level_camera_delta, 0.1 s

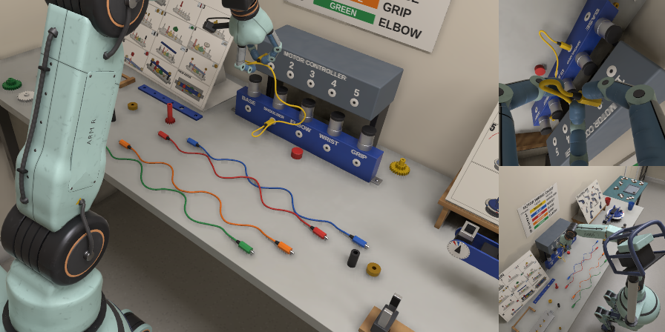R 66 490 985, 29 89 36, 53 -46 71, 20, tips 0 -30 139, 12 2 139, -12 1 139. Base. Camera 729, 5 64 77, 100 -8 0

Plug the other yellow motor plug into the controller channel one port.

R499504501500500501485t500500500i488498493m512499494 B500500500
